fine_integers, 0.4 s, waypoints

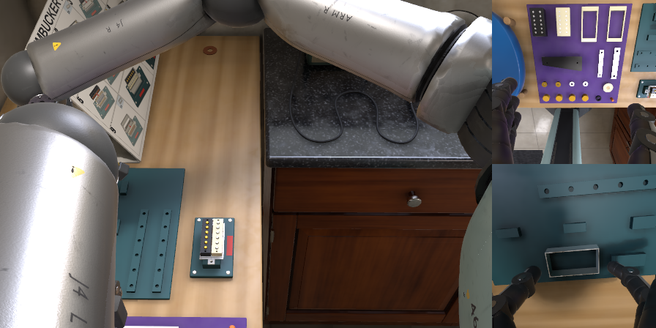R 642 -351 44, 0 0 -100, -8 100 0, 80, tips 0 -50 145, 23 101 130, 0 48 147, -23 102 129. L 485 -28 256, 0 0 -100, 0 -100 0, 126, tips 0 76 145, 23 -74 147, 0 -74 147, -23 -74 147. Base. Camera 311 150 769, 7 -66 -75, -100 -10 0
64236,-35107,4411,-1310,31350,54,8045,0,-4980,14515,2303,10122,13049,0,4835,14698,-2303,10222,12896,48501,-2774,25606,-31393,-4,36,12610,0,7574,14486,2303,-7408,14653,0,-7408,14653,-2303,-7408,14653,0,0,0

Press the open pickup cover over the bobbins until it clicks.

64445,-35115,2918,-1448,31353,72,8091,0,-4974,14507,2303,10266,12948,0,4871,14696,-2303,10230,12887,48497,-2767,25609,-31403,-1,22,12610,0,7575,14485,2303,-7408,14653,0,-7408,14653,-2303,-7408,14653,-8,12,5
